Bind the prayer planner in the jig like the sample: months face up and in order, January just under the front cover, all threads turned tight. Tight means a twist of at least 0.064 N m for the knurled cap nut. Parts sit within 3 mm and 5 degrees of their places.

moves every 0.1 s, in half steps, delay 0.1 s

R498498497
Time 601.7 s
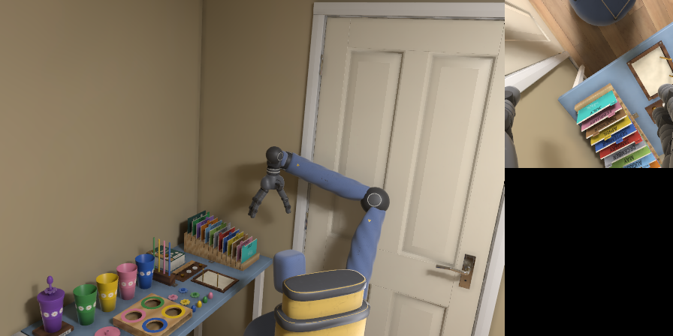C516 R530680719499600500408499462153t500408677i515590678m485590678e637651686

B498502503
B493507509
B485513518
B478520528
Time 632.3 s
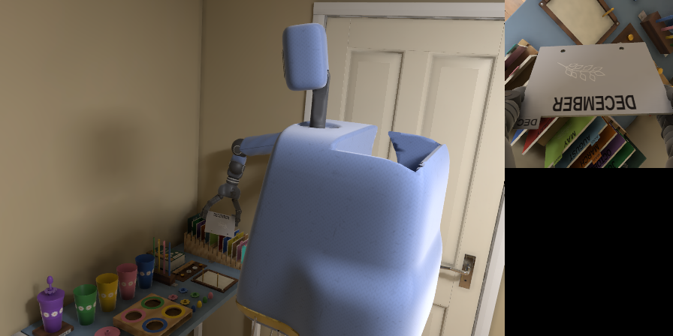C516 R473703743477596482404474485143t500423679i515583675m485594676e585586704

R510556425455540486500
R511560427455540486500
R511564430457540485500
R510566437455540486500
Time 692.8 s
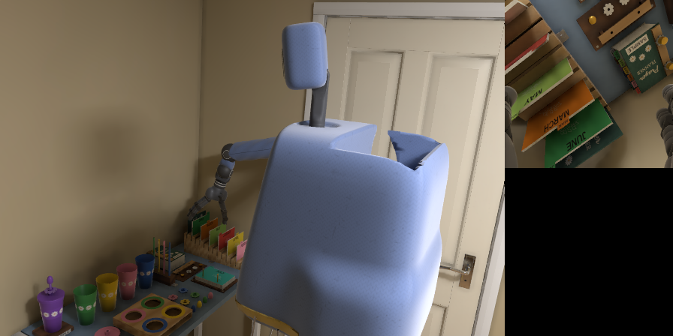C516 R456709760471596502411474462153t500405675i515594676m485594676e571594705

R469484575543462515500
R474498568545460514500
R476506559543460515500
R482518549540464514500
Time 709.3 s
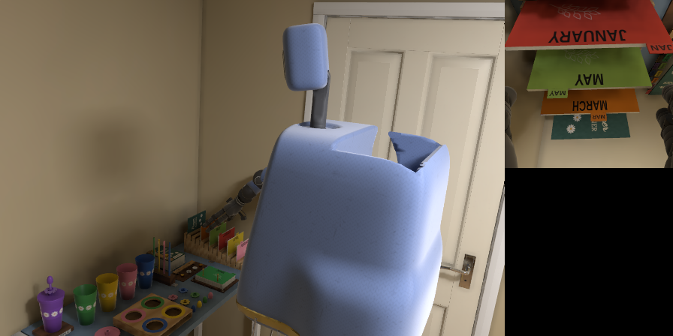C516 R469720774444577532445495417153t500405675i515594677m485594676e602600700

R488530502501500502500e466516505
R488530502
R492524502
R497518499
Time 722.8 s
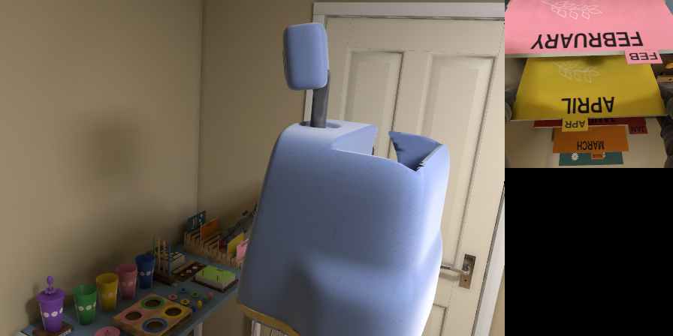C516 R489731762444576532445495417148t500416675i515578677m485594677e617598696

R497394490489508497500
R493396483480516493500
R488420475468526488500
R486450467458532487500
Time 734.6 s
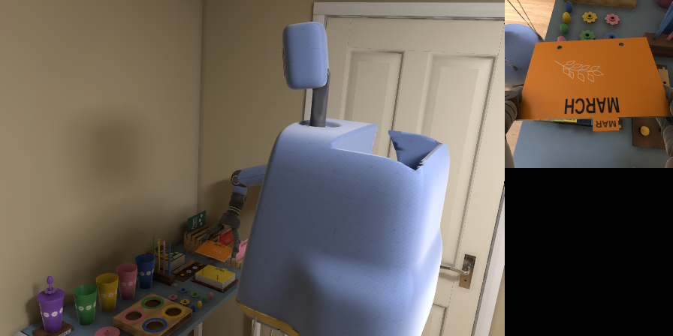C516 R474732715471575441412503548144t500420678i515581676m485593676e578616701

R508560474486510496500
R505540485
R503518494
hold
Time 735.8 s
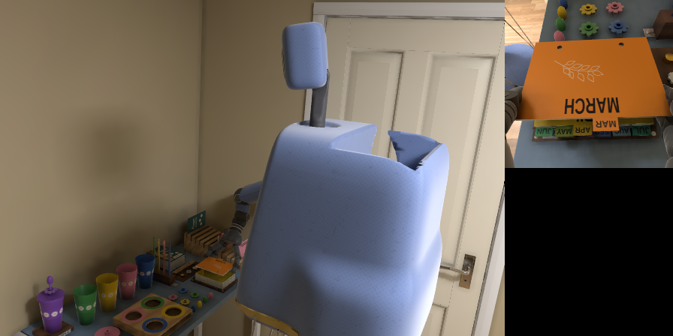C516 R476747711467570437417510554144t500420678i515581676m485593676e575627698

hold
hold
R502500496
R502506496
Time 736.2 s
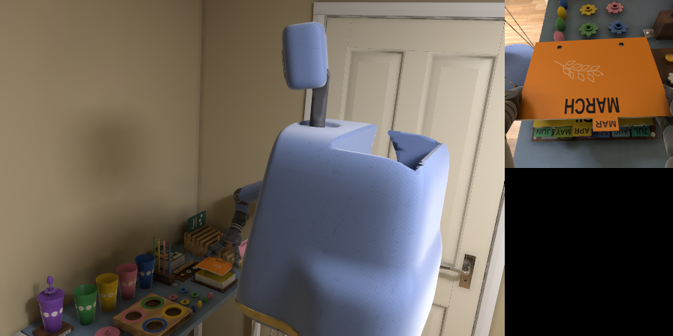C516 R476747711467570437417510554144t500420678i515581676m485593676e574627698

R502510496
R500508496507500496500
R500504496512500493500
R502502495514500492500
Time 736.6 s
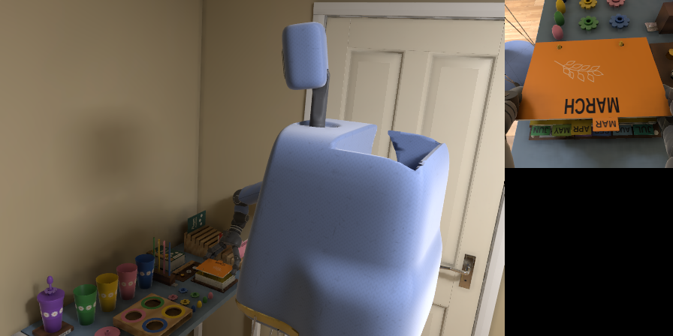C516 R476749711469573439417510554144t500420678i515581676m485593676e574628698

R502502495514500492500
hold
hold
hold
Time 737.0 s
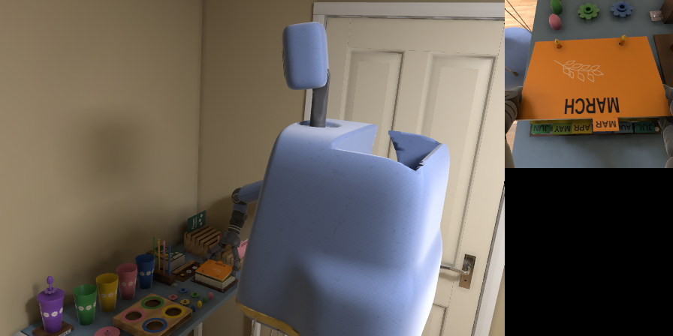C516 R476750711472578445417509555144t500420678i515581676m485593676e576626698

Rt500498499i500485503
Rt500499500i500495502
Ri500501500m500501499
R502494496t500501502i500503500m500503499
R502474499502498499500t500499502i500503500m500504498
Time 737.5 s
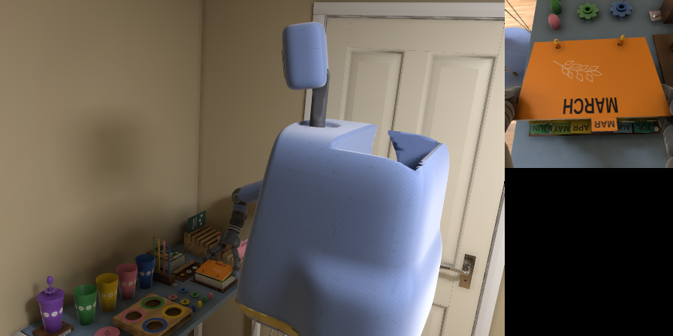C516 R476750711472578445417509555149t500417677i515582676m485594676e577626698

R505454504505494502500t500498501i500504500m500505497
R511448512522480506500t500493499i500513499m500507495
R518450520536466511500t500490497i500509500m500504497
R522454527542460513500m500500501
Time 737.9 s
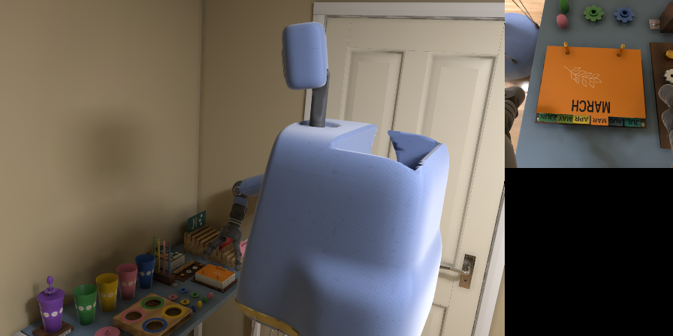C516 R477743713474582449413503550153t500413678i515590676m485599673e581621700

R525458532544460512500m500496503
R526462538545460514500i500499501m500494504
R531464542545460514500m500494504
R533464546545460514500m500496502
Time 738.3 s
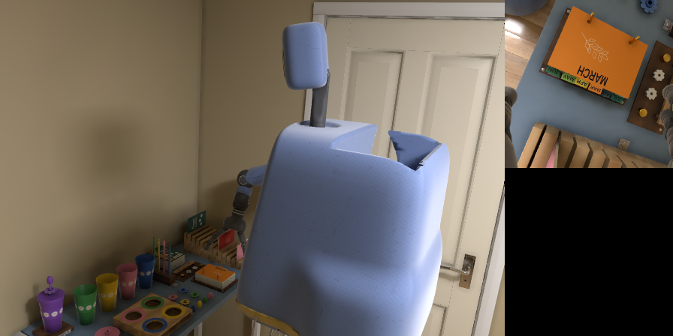C516 R484734723477594474403480514153t500405675i515594676m485597675e592610701

R535466545545460514500
R537472545545460514500
R538474547545460514500
R537478548543460515500
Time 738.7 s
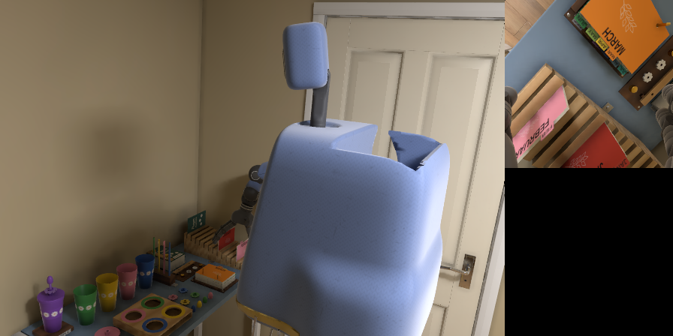C516 R491728734472596499407473475153t500405675i515594676m485594676e606602699

R536482546543460515500
R535486545546460515500
R532490540546460515500
R530498533544460516500
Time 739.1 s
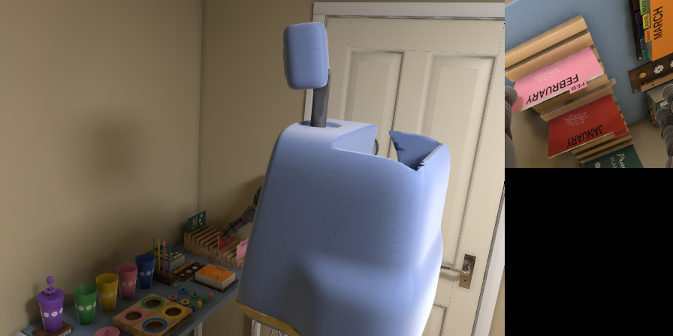C516 R498725746460590520423479439153t500405675i515594676m485594676e621595694

R527504531544462516500
R521516525535470512500
R517524518521480509500
R509518508510492506500
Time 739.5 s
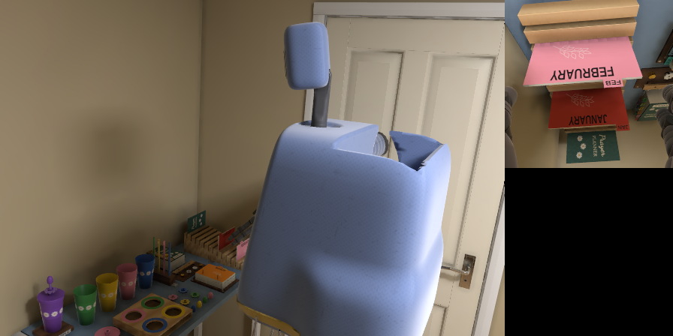C516 R503727753446579531443493418153t500405675i515594676m485594676e629591691

hold
R500496496501500502500
hold
R499498498
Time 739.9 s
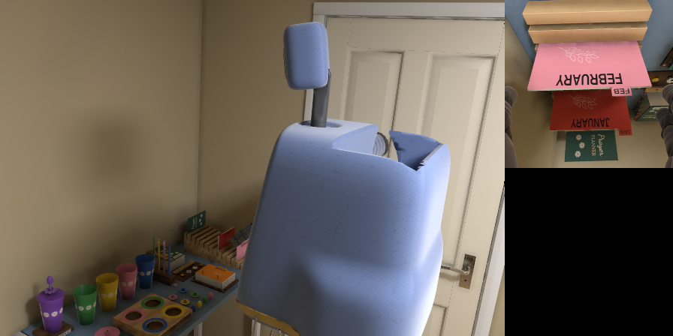C516 R504729754444577532445495417153t500405675i515594676m485594676e630592691

R493514499
R488528502
R487532505
R490530503
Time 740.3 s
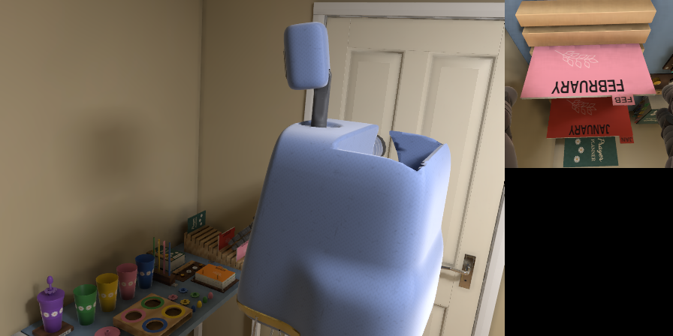C516 R502732754444577532445494417153t500405675i515594676m485594676e627594692

R495522498
R499514498e479512507
hold
R499498498
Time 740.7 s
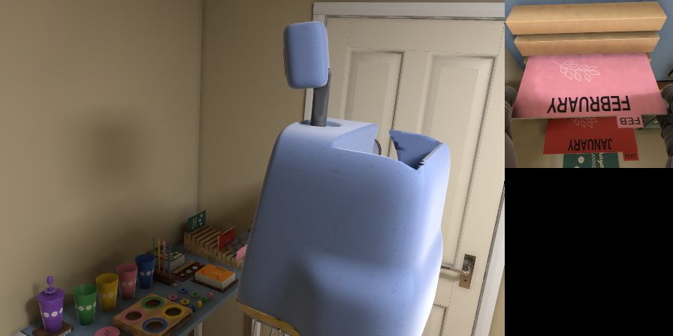C516 R501738755444577532445494417153t500405675i515594676m485594676e624598693

hold
hold
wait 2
Rt500498498i500496501
Ri500495501
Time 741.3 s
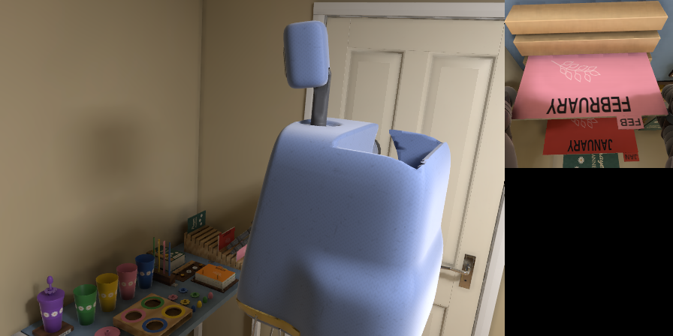C516 R501739755444577532445494417153t500405675i515594676m485594676e623598693

Rt500500499i500495501
Rt500504501i500495501
Rt500505501i500495500
Rt500505501i500495500
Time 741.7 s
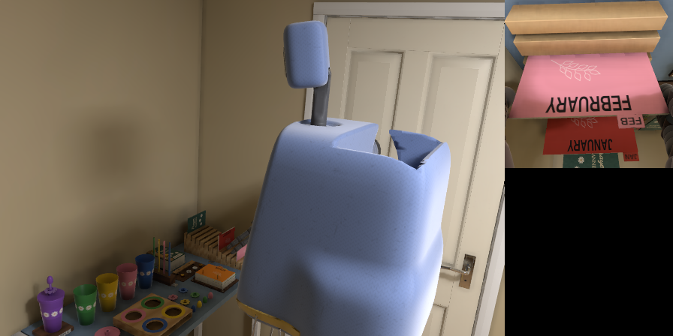C516 R501739755444577532445494417153t500405674i515588678m485594676e623598693

Rt500505501i500494500
Rt500506501i500493500
Rt500506501i500493500
Ri500491501
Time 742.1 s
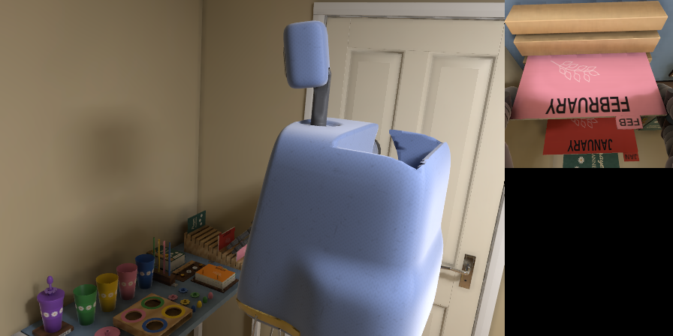C516 R501739755444577532445494417151t500413675i515579678m485594676e623598693

Rt500505501i500488501
Rt500505501i500486502
R501492497t500507501i500483502
R501476497t500509502i500480502
R500458496t500512503
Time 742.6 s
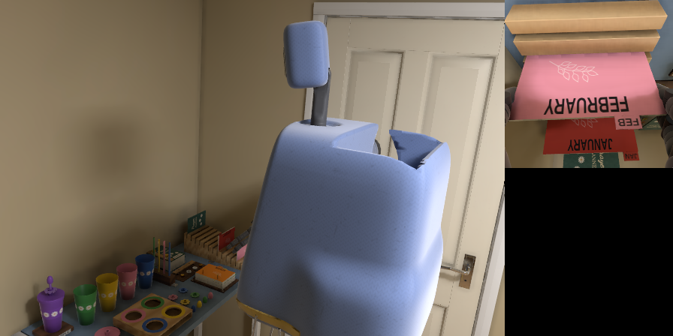C516 R501738755444577532445494417148t500414674i515575677m485594676e623598693

R497438490495504498500
R492428486485510495500
R489440481472520491500
R482464473461530488500
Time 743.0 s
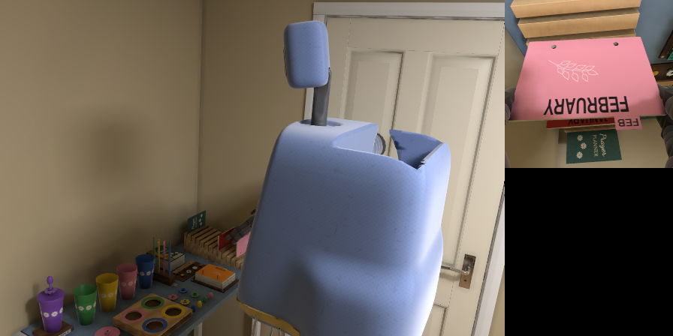C516 R500725753448580529440490421147t500414675i515574677m485594676e627592692

R477480467455536486500
R472486463454536485500
R474490458453536483500
R473494453453536483500
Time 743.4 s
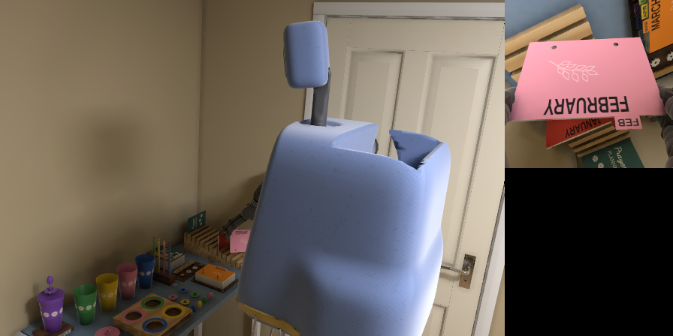C516 R495722746461591513420474446147t500414675i515574677m485594676e620594695

R470498451454536485500
R470504448454536485500e422530521
R470510448454536485500e421530519
R469514446454536485500e424534516
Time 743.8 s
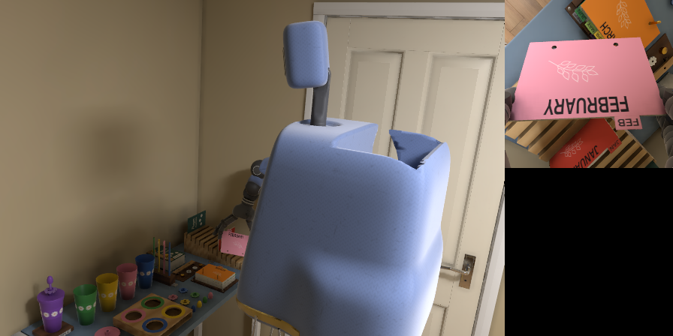C516 R490723737471595493408470475147t500414675i515574677m485594676e607600699

R469518446454536485500
R471520450454534485500
R474524450455534486500
R476528454455536486500
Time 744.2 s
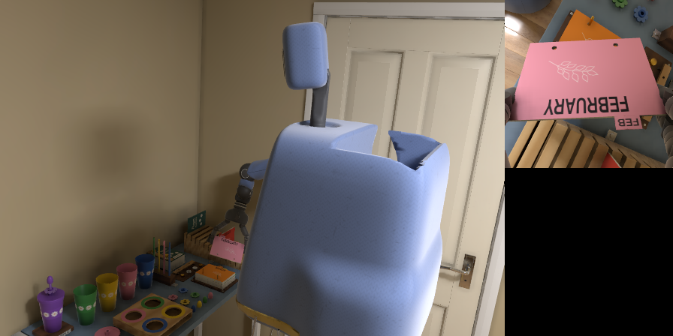C516 R483728724475590465403480515147t500414675i515574677m485594676e593607701

R479530459455536486500
R481534462455534486500
R484540468461532488500
R486544471466528489500
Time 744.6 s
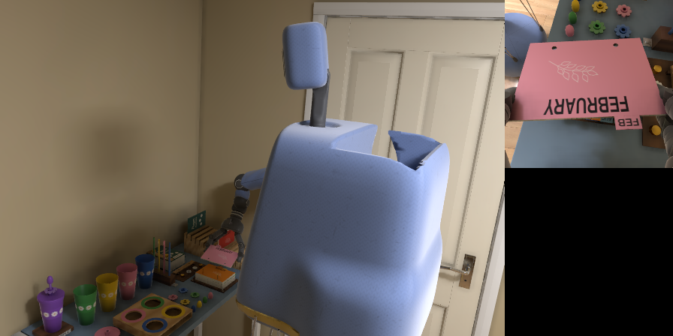C516 R478734716472579446409497542147t500414675i515574677m485594676e582617700

R493540479478516494500
R497532486493506499500
R501516493
hold
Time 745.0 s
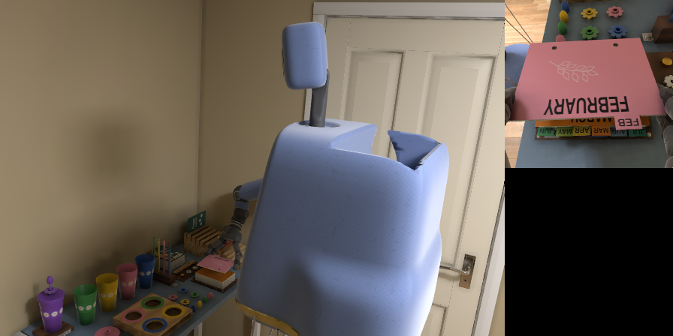C516 R476744712468571437416510553147t500414675i515574677m485594676e575626698

hold
hold
R498502497498502501500
R496506498
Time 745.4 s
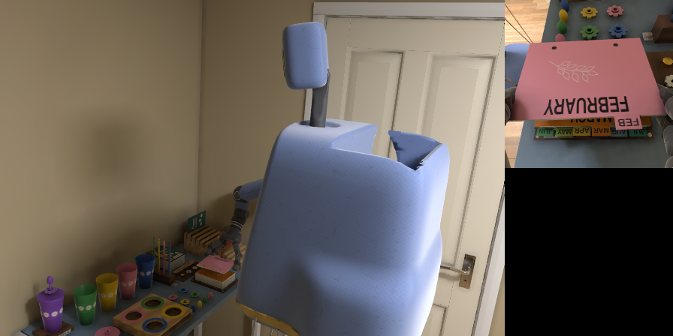C516 R476744711468571437416509554147t500414675i515574677m485594676e575626698

R496508498498504504500
R496506498
R501502497499502503500
hold
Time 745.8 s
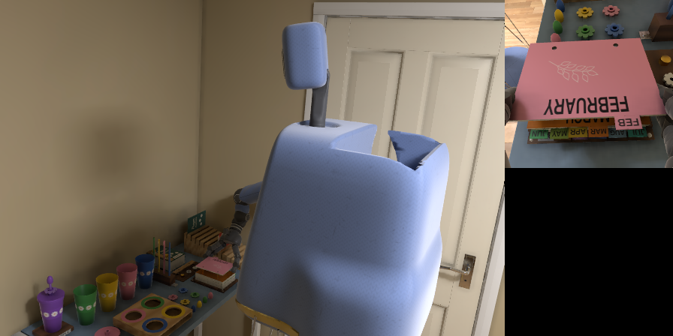C516 R475747712465569436417509555147t500414675i515574677m485594676e574629698

hold
R501496497
hold
R501498497
R501502497
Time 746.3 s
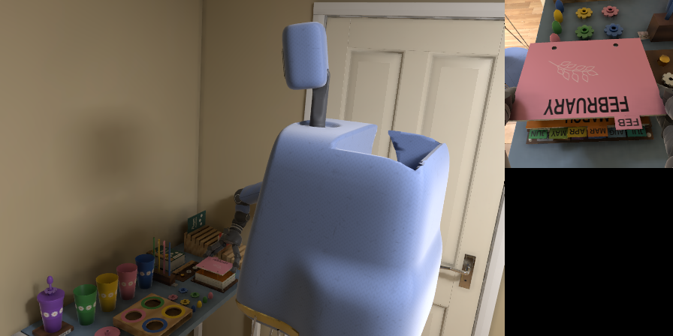C516 R475747712464569436417508555147t500414675i515574677m485594676e574629698

R501506497
R500510496502500499500
R502510495507500496500
R502508495512500493500
